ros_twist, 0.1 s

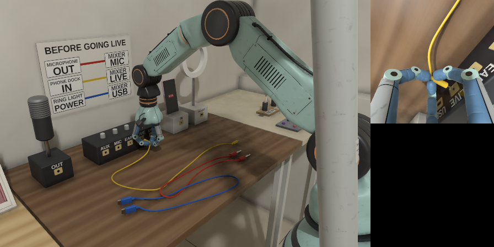R 564 14 29, 0 0 -100, 100 1 0, 7, tips 0 -12 132, 10 4 132, -11 5 133. Base. Camera -166 620 493, 63 -68 -38, -73 -68 0

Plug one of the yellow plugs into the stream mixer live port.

twist: {linear: {x: 0.000, y: 0.000, z: 0.000}, angular: {x: 0.00, y: 0.00, z: 0.00}}
gripper: {position: 0.000}
thumb: {thumb_x: 0.000, thumb_y: 0.000, thumb_z: 0.000}
index: {index_x: -0.012, index_y: -0.010, index_z: -0.007}
middle: {middle_x: 0.000, middle_y: 0.000, middle_z: 0.000}
cmd_vel: {linear: {x: 0.000, y: 0.000}, angular: {z: 0.00}}
